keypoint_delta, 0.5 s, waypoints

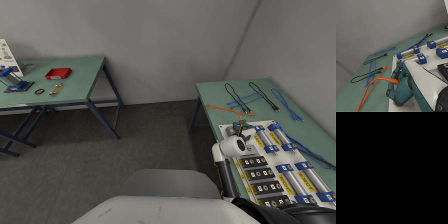R 393 536 334, 13 47 87, 99 0 -15, 3, tips 18 33 107, 19 56 106, 6 46 62, -10 43 55, -22 42 51. Base. Head 2 52. Camera 644, 0 79 61, 100 0 0

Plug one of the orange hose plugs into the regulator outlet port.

R500509505505501499496501500t502510495i501491495m500500500r500499501l500500500 B500500500
